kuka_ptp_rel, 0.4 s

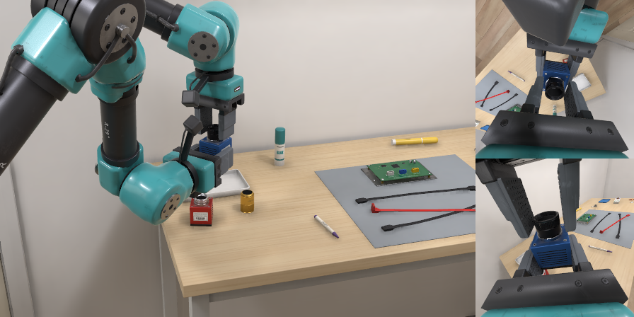R joints -20 43 128 -2 -72 -18, 639 -33 995, 92 40 -1, 40 -92 0, 45. L joints -32 44 83 -19 65 64, 641 -32 1050, 0 0 -100, -38 92 0, 38. Camera 17 -1018 1555, 51 74 -44, 82 -57 0

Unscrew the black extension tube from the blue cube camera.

R: GRIP(34.8)
L: PTP_REL {A1 0.00, A2 -0.11, A3 0.23, A4 -0.12, A5 -0.20, A6 -45.51}
